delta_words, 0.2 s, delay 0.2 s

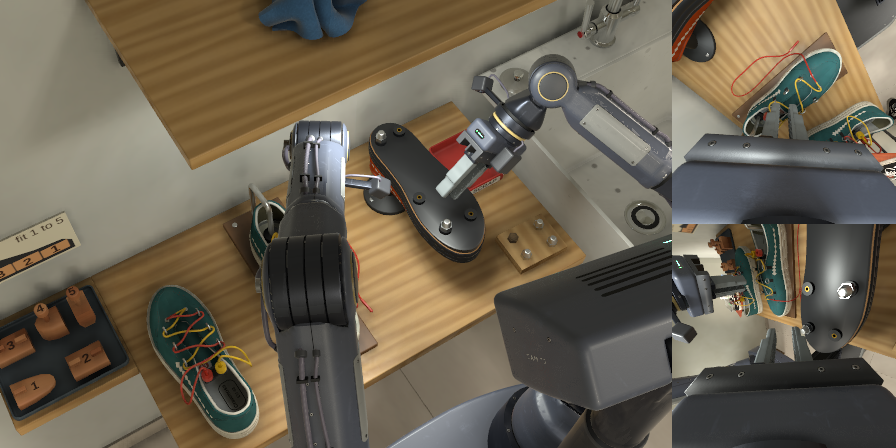R 184 1099 746, -60 71 -37, 61 71 37, 22. L -17 1147 697, 0 100 0, -23 0 -97, 12. Base. Camera 2135, 0 85 53, 100 -1 0

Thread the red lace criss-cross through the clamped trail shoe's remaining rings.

R right 0 L right 63 down 34 near 42 cw 33 B500500500
